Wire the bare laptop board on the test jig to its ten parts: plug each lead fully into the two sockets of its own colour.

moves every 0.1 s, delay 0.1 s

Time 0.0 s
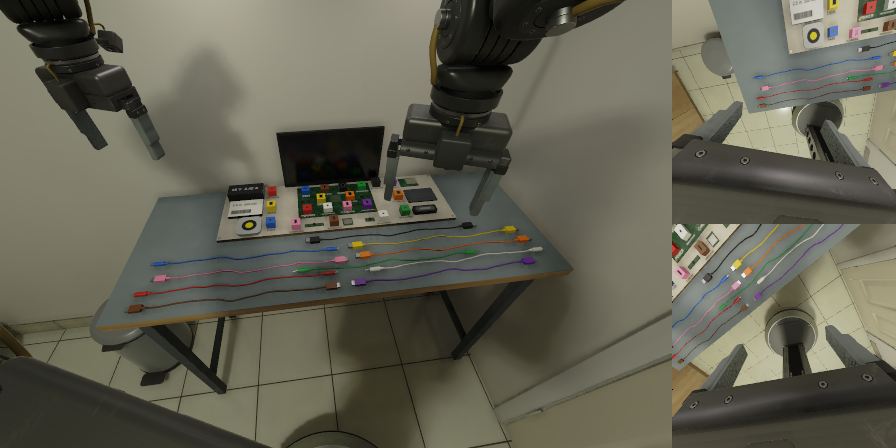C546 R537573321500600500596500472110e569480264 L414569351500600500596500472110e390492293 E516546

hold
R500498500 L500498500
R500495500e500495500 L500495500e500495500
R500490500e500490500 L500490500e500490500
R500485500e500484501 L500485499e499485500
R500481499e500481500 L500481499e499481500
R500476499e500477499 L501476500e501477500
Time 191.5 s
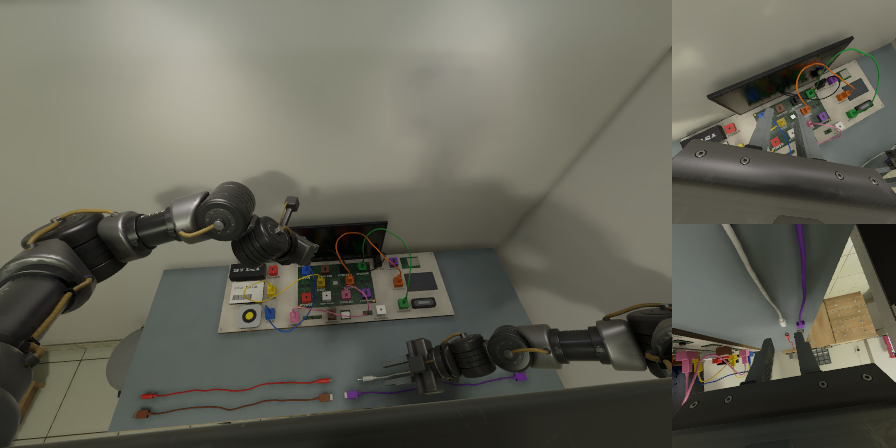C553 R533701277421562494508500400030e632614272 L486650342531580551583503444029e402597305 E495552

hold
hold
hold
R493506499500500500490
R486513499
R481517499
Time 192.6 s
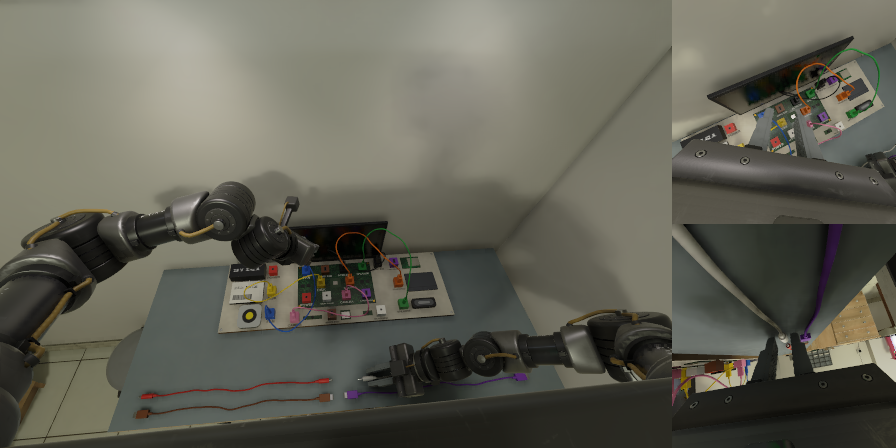C553 R523710276421561494508500400020e623623273 L486650342531580551583503444029e402597305 E495552

hold
hold
hold
R497501500500500500480
hold
hold
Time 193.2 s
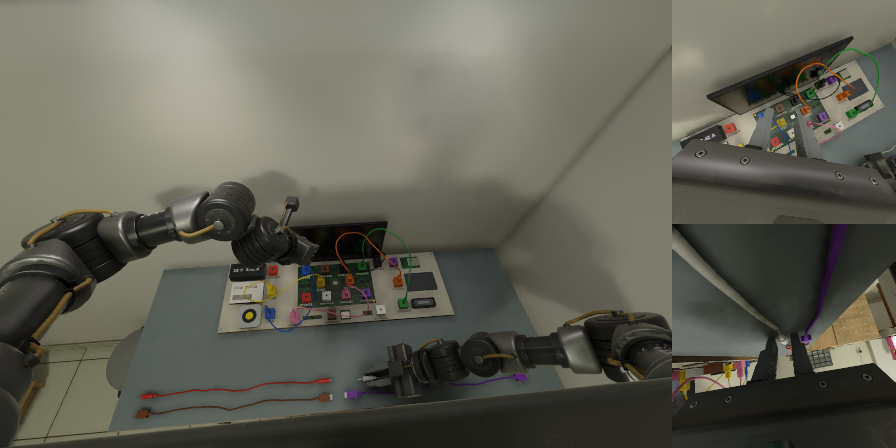C553 R523710276421561494508500400017e622624273 L486650342531580551583504444029e402597305 E495552

hold
R499501500
R499496500
R500489500
R500480500
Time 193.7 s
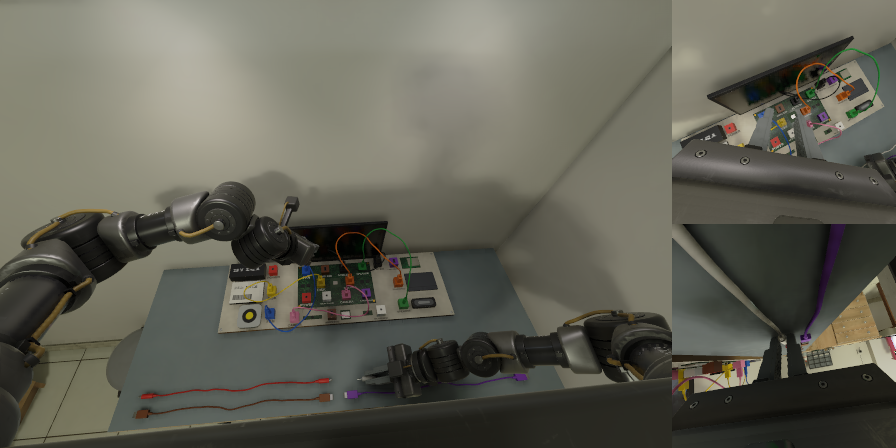C553 R522709276421561494507500400010e622624273 L486650342531580551583503444029e402597305 E495552

R500476500
R500483500
R500493500
hold
hold
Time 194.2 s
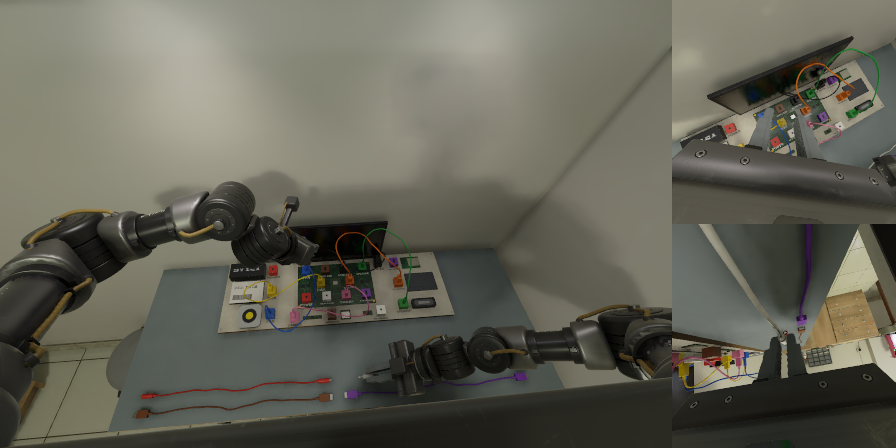C553 R522702276421561494508500400010e626620274 L486650342531580551583503444029e402597305 E495552

L496503492502508503500
L492507484505516507500
L488510478507523510500
L487511477509528511500
L487511477510531512500e471504480
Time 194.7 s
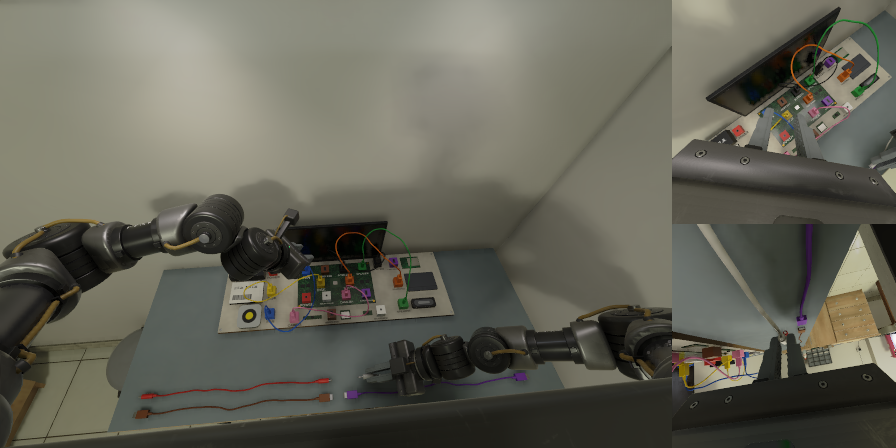C553 R522702276421561494508500400010e626620274 L483653335535580549566516427029e396599301 E495552

L488510477511531512500
L490509479512532512500
L490510479513532512500
L490509481513532511500
R499498500 L490509480514532511500
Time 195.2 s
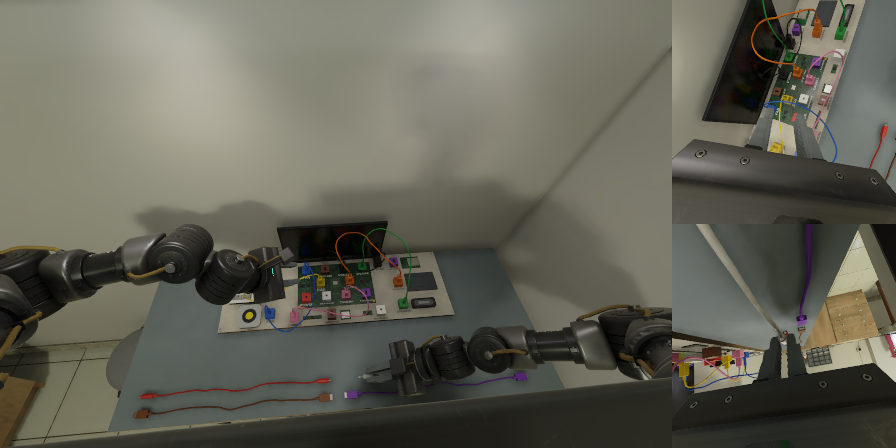C553 R522702276421561494508500400010e626620274 L477658324544579544514542410029e383601291 E495552

R495487503498502500500 L490509481515532510500
R489475507494505500500 L490509481516532510500
R478467513488510500500 L490508481517533510500e481499477
R468465517481516500500 L490509481518533510500e482498479
R459467523476522500500 L490509482518533509500
